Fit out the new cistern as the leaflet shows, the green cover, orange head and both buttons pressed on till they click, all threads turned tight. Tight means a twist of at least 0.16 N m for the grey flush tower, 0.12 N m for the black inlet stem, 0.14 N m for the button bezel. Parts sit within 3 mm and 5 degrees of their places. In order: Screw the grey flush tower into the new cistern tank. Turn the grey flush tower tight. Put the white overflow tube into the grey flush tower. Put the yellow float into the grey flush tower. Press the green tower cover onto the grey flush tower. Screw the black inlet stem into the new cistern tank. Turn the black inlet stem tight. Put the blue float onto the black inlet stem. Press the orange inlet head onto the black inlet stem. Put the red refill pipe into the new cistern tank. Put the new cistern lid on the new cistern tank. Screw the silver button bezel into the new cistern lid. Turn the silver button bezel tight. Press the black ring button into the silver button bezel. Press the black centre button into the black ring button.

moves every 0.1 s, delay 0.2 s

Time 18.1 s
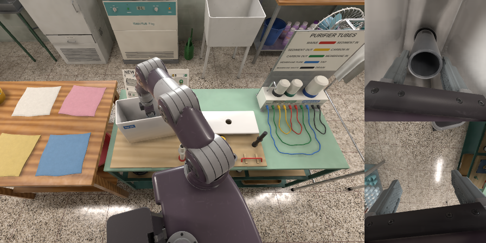C560 R606635177499600500475500597094e559528187 L454711380500600500519500402060e476596347 E576560

L499500501500555501500
L499500501500556501500
L499500501500555501500
L499500501500556501500
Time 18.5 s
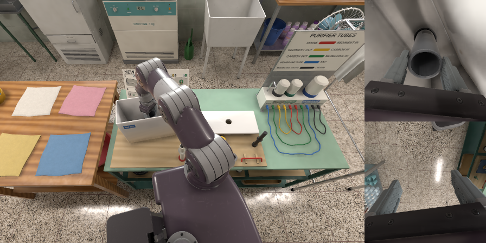C560 R606635177499600500475500597094e559528187 L454711380500600500442500419060e476596347 E576560

Re500501500 L499500501500556501500e499499503
L499500502500555501500
L499500502500555501500
L499500502500556501500
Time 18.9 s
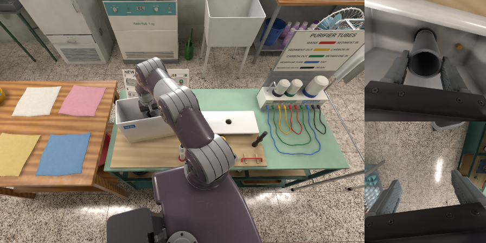C560 R606635177499600500475500597094e559529187 L453711380500600500400500496060e476596347 E576560

L500500502501556501500
L500500501501555501500
L500500501500556500500
L500500501500556500500
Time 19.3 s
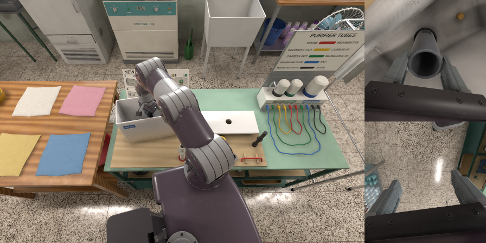C560 R606635177499600500475500597094e559529187 L454711380500600500428500570060e476596347 E576560

L500500501500556500500
L500500501500555500500
L500500501500556500500
L500500501500556500500
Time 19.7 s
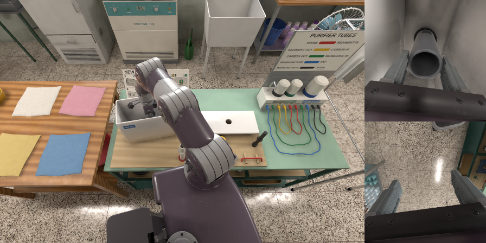C560 R606635177499600500475500597094e559529187 L453711380499600500491500600060e476596347 E576560

L500500501500552500500
L500500501500534500500
L500500500501513500510
hold
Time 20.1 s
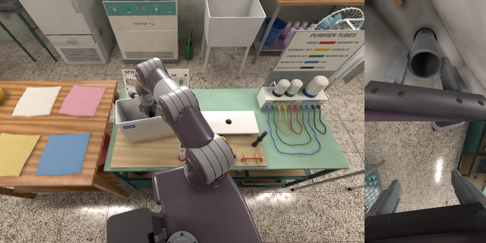C560 R606635177499600500475500597094e559529187 L453711380499600500564501577060e476597347 E576560

hold
L501500499500500500500
L501499499500497500500
L501497499500482500500
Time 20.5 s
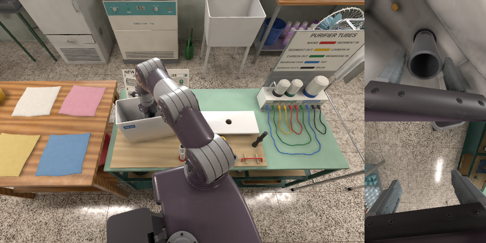C560 R606635176499600500475500597094e559528186 L453712380499600500565500576070e476597346 E576560

L501497499500466500500
L501498499500457500500
L501499499500456500500
L501499499500456500500
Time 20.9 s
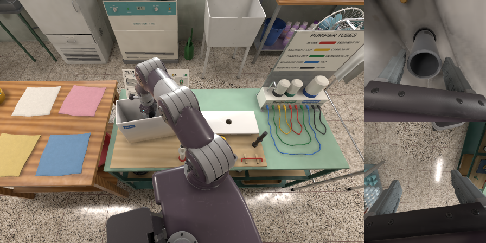C560 R606635176499600500475500597094e559529187 L453711380499600500529500596070e476596347 E576560

L501499499500456500500
L501499499500456500500
L501499499500459500500
L501499499500474500500
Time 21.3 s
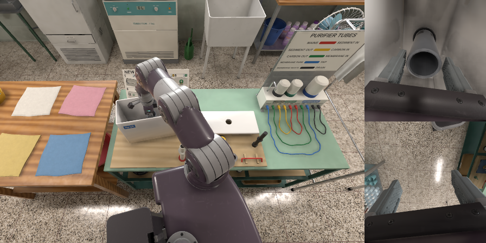C560 R606635176499600500475500597094e559529186 L453711380499600500465500594070e476596347 E576560

hold
L500499499500499500500
hold
L501499499500500500460
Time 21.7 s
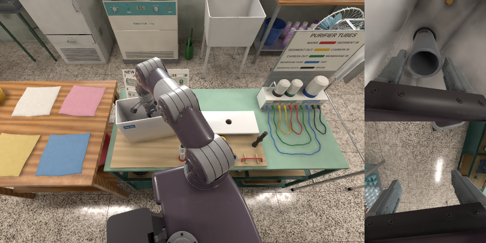C560 R606635176499600500475500597094e559529186 L453711380499600500444499583070e476596347 E576560

L501498500500500500460
L501498500500500500460
L500498501501500501490
L500498501501500501490
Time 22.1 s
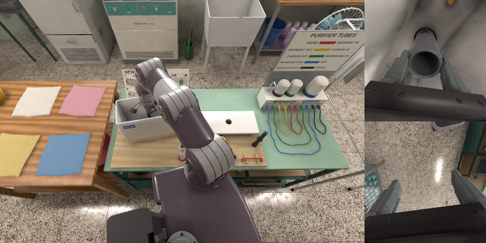C560 R606635177499600500475500597094e559529187 L454711380500600500444500583059e476596347 E576560

L500498501501500500490
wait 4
L500498501500505501500
L500498501500510501500
L500498500501513500500
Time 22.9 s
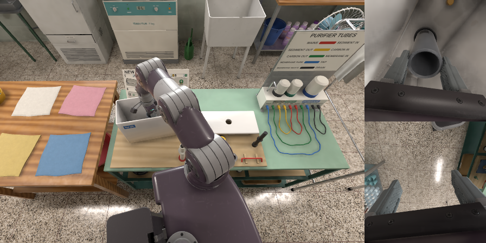C560 R606635177499600500475500597094e559529187 L454711380500600500445500583059e476596347 E576560

L500498500501514500500
L500498501501514500500
L500498500501514500500
L500498500501515500500
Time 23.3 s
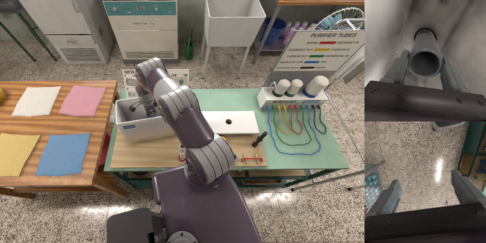C560 R606635176499600500475500597094e559529186 L453711379499600500463500593059e476596347 E576560

L500498501500515500500
L500498500500515500500
L500498500501514500500
L500498500500511500500
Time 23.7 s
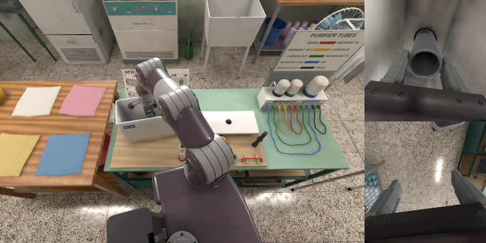C560 R606635177499600500475500597094e559529187 L453711380499600500481500598059e476596347 E576560

L500498500500508500500
L501499499500498500500
hold
hold
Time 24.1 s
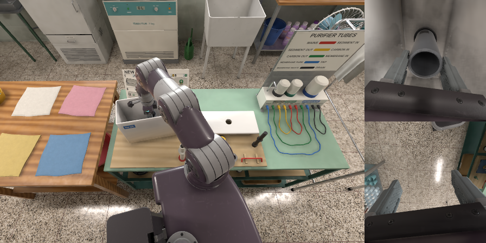C560 R606635177499600500475500597094e559529187 L453711379499600500492500600059e476596347 E576560

hold
hold
L500499499500499500510
hold
L501499499
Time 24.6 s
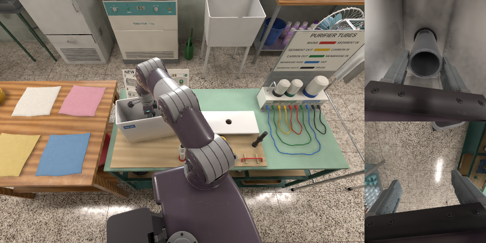C560 R606635177499600500475500597094e559529187 L453711379499600500490500600069e476596347 E576560

hold
L501496499
L501487499
L502476499500499500500
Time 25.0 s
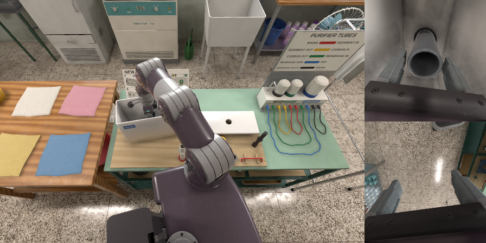C560 R606635176499600500475500597094e559529186 L454711379499600500489500599069e476596347 E576560

L505460500500494500500
L510450500500488500495
L518448495500478499500
L526455487500469499494
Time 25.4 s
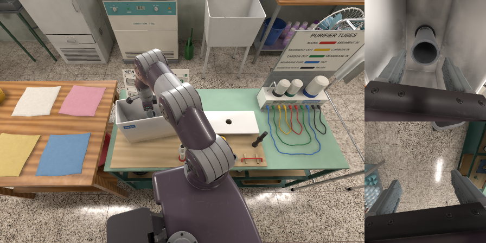C560 R606635176499600500475500597094e559529186 L455696380499600500481499598064e479582344 E576560

L532466475499462499500
L537479463499458499494
L540490453499455499500
L542498447499454499500
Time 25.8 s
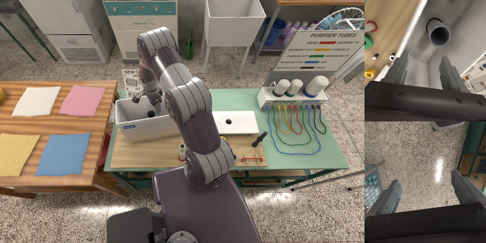C560 R606635176499600500475500597094e559529187 L468682371499600501435499576052e486565339 E576560

L541503445499454499500
L541507445499455499500
L540513446499457500500
L537519449499460500500e510511506
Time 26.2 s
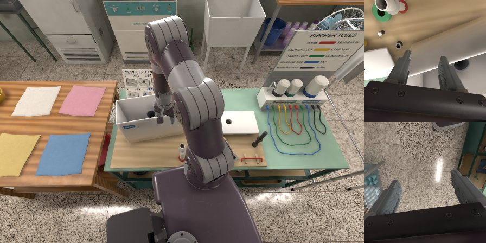C560 R606635177499600500475500597094e559529187 L485683350500600501402499519052e493557334 E576560

Re499500500 L530524457499466500500e508522510
L522526470500475499500
L513525482500486499500
L506520491500494499500
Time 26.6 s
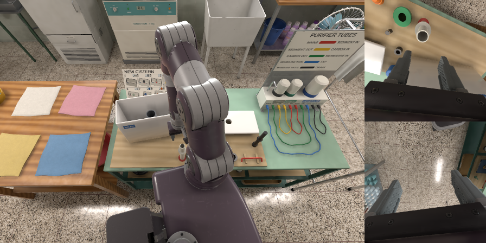C560 R606635177499600500475500597094e559528187 L498692332499600501405499470052e497565338 E576560

L502511496
hold
hold
hold
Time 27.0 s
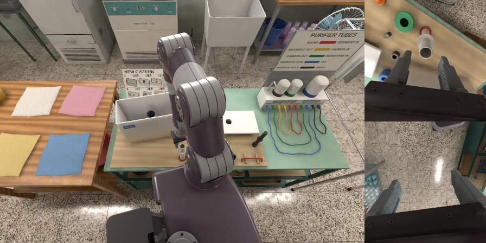C560 R606635176499600500475500597094e559528187 L500698330500600501406500465052e496571340 E576560

hold
L501504498499500500491
L502510496499500500489
L502515496
